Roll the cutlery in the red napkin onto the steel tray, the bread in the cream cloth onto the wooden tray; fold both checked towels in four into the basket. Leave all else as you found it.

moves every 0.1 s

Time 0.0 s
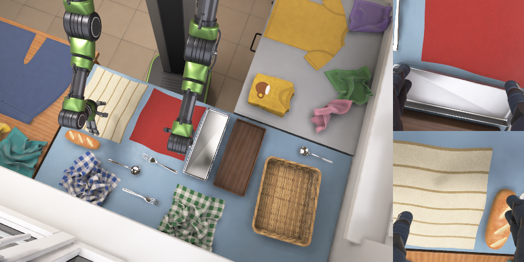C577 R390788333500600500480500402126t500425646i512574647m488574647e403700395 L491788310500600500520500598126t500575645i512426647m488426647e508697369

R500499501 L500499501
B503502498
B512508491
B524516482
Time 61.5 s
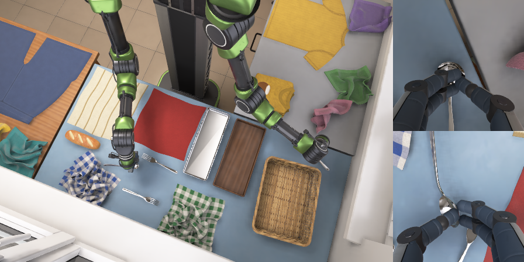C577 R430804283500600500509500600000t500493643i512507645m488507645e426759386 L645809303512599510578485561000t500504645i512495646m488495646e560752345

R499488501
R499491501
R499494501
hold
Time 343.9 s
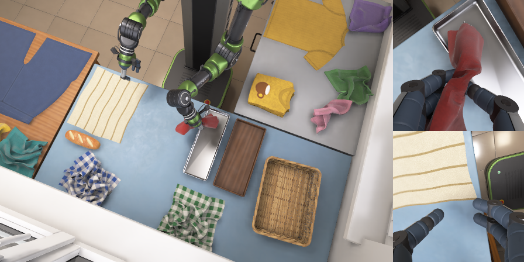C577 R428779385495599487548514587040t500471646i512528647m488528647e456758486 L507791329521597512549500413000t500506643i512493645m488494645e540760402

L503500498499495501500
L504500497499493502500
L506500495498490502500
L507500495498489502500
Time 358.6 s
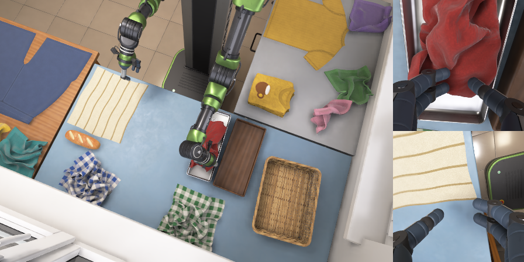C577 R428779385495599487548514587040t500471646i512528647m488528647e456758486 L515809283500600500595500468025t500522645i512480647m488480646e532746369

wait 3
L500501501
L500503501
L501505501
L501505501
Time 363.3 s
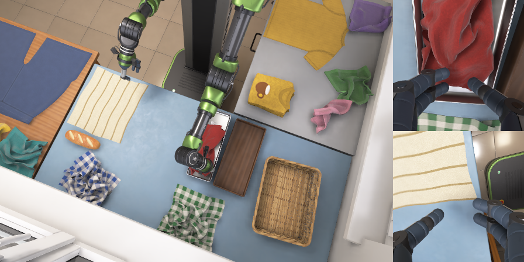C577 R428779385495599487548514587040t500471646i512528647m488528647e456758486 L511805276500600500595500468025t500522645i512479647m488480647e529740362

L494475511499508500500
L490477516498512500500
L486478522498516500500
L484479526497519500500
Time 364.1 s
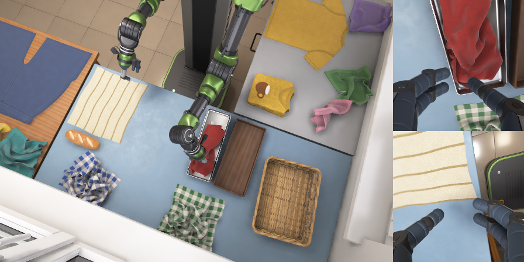C577 R428779385495599487548514587040t500471646i512528647m488528647e456758486 L504792288499600495580498440025t500522645i512480647m488480647e531750377

L479485529498522500500
L476488530498523500500
L475491530499524499500
L474493531499524499500
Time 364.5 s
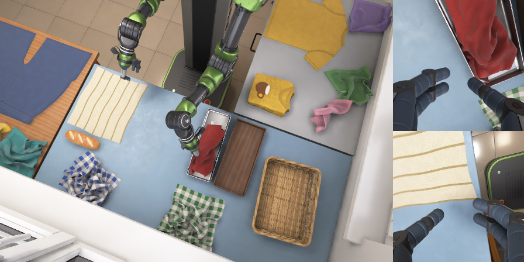C577 R428779385495599487548514587040t500471646i512528647m488528647e456758486 L496787298498600493561496421025t500522645i512480647m488480647e532754386

L473494531499524499500
L473495531499524499500
L473495531499524498500
L473495530499524498500
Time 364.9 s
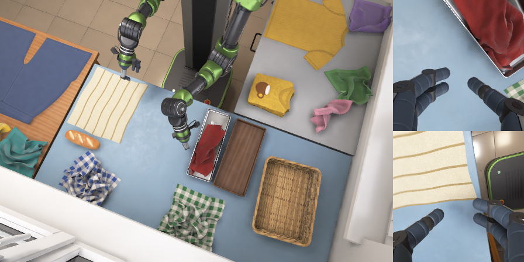C577 R428779385495599487548514587040t500471646i512528647m488528647e456758486 L487786307498600493538494408025t500522645i512480647m488480647e533757393

L473495531499524499500
L473495531499524499500
L473495531499524499500
L473495530499524499500
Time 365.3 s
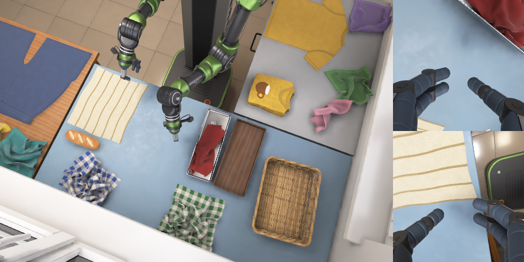C577 R428779385495599487548514587040t500471646i512528647m488528647e456758486 L479784317498600492513492401025t500522645i512480647m488480647e534758398

L475495528499523499500
L478496525499520499500
L483496520500516499500
L489497514500511500500
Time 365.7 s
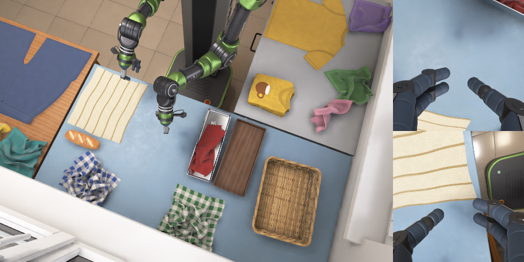C577 R428779385495599487548514587040t500471646i512528647m488528647e456758486 L471783325497600492490491401025t500522645i512480647m488480647e534759401

L494498509
L498499505500503500500
hold
L500500501
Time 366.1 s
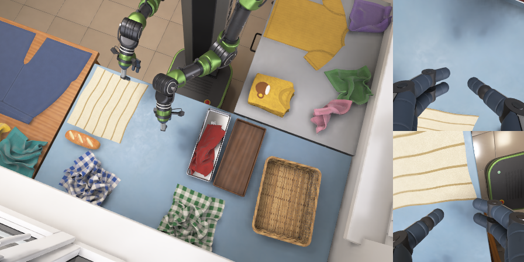C577 R428779385495599487548514587040t500471646i512528647m488528647e456758486 L470783327497600492484492402025t500522645i512480647m488480647e535759402

hold
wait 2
B504494500
B510483500
B518471500
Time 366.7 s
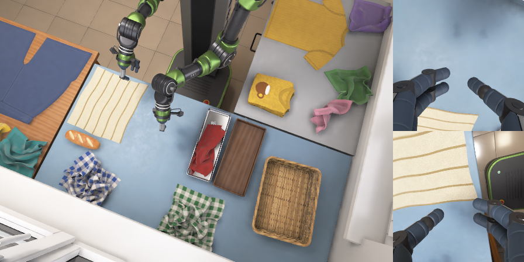C577 R426779385494599487548514587040t500471646i512528647m488528647e452758486 L467782326496600492484491402025t500522645i512480647m488480647e531759401

B524461501
B529453501
B532448500
B533447500
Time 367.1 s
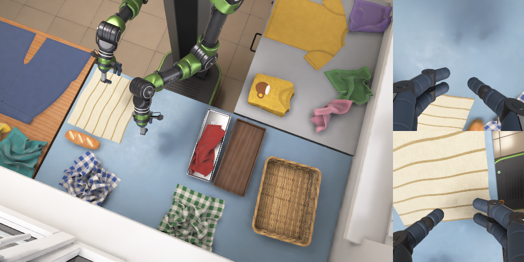C577 R406779381495599487548514587040t500471646i512528647m488528647e431758481 L448783323497600492484492402025t500522645i512480647m488480647e509759397

B532448501
B529453501
B525459500
B520468500
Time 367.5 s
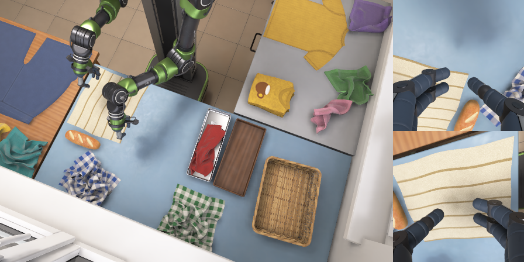C577 R378780376495599487548513587040t500471646i512528647m488528647e407758477 L420783317497600492485492402025t500522645i512480647m488480647e486759393

B513479500
B506491500
hold
hold
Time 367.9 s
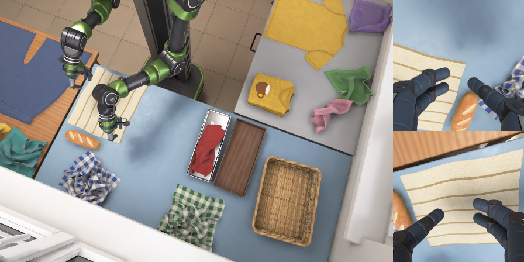C577 R372779374495599487548513587040t500471646i512528647m488528647e400757476 L414783316497600492485492402025t500522645i512480647m488480647e479759392

hold
hold
hold
hold
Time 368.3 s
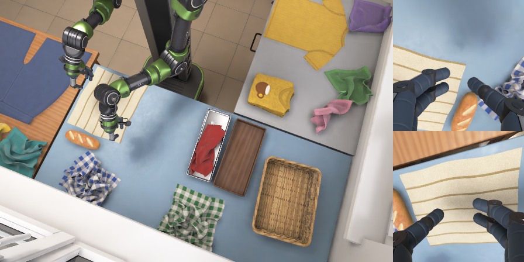C577 R372779374495599487548514587040t500471646i512528647m488528647e400758475 L414783316497600492485492402025t500522645i512480647m488480647e479759391

hold
hold
hold
L501499501
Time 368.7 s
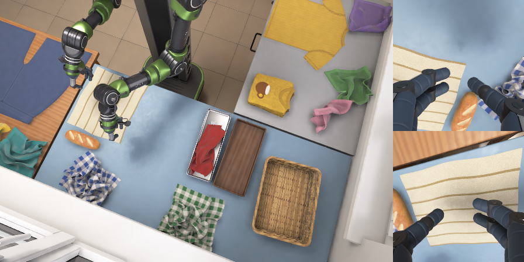C577 R372779374495599487548514587040t500471646i512528647m488528647e400758476 L414783316497600492485492402025t500522645i512480647m488480647e479759391

hold
hold
R500500497t500499500i500501500m500501500
R499501491t500497500i500503500m500503500
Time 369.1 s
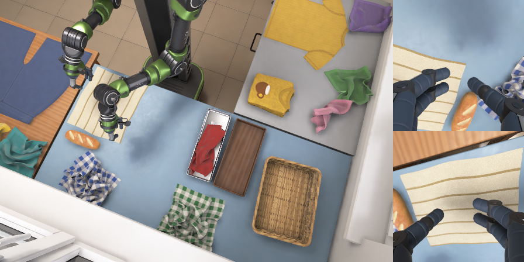C577 R372779374495599487548514587040t500471646i512528647m488528647e400758475 L414783316497600492485492402025t500522645i512480647m488480647e479759391

R498504481501500500500
R496506471t500496500i500504500m500504500
R495508460502500499500t500495500i500505500m500505500
R494509453502500499500t500496500i500504500m500504500
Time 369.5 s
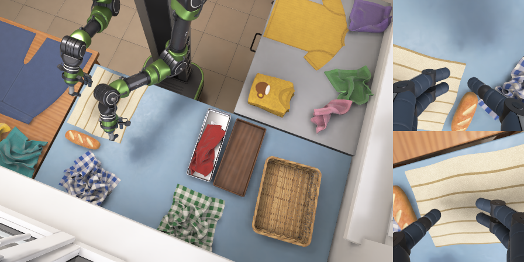C577 R371781366495599489548512587048t500467646i512532647m488532647e398760467 L414783316497600492485492402025t500522645i512480647m488480647e479759391

R493509448502500499500t500494500i500506500m500506500
R493510447502500499500t500497500i500504500m500504500
R493510446502500499500t500494500i500507500m500507500
R493510447502500499500t500497500i500504500m500504500
